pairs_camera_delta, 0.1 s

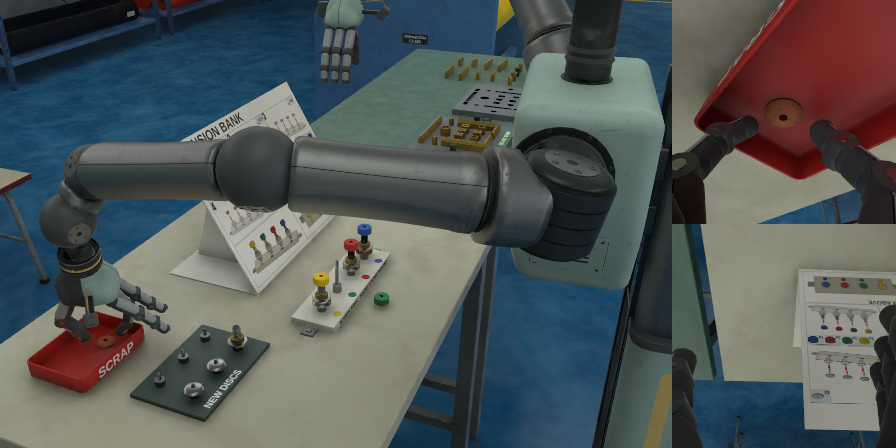R 20 -335 1508, 1 89 46, -30 44 -84, 126, tips 0 -75 145, 23 74 147, 0 74 147, -23 74 147. L -373 169 1135, -2 75 66, -97 15 -19, 37, tips 0 28 145, 23 -96 134, 0 -26 147, -23 -95 135. Base. Camera 701, -1 -89 -46

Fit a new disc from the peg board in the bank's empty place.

R: position x=+0 y=+0 z=+0 rotation rx=+0.1 ry=+0.0 rz=+0.1 | L: position x=+3 y=-26 z=-16 rotation rx=-0.5 ry=+0.1 rz=-0.2 grip=+1 thumb thumb_x=+0 thumb_y=+0 thumb_z=-1 index index_x=+0 index_y=-6 index_z=-5 middle middle_x=+0 middle_y=-1 middle_z=+0 ring ring_x=+0 ring_y=-9 ring_z=-7 | base forward=+0 left=+0 turn_left=+0.0
